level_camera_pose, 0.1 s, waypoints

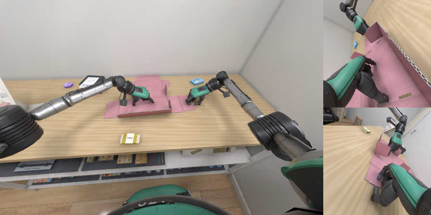R 195 489 467, -16 99 -2, -98 -17 -9, 12, tips 17 27 106, 18 65 108, 6 43 74, -10 41 66, -22 39 59. L -105 474 464, -6 97 23, -97 -1 -22, 71, tips 16 11 122, 15 -106 124, 6 -44 74, -10 -40 66, -21 -39 60. Base. Head -8 43. Camera 488, 1 74 67, 100 -1 0
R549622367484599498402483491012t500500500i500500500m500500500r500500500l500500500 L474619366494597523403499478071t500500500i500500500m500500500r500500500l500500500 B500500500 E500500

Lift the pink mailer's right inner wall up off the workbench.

R546623367483599498402483492011i499499499m500500499 L473623366491597521402495478057t502497501i506514504r500500499l501500500
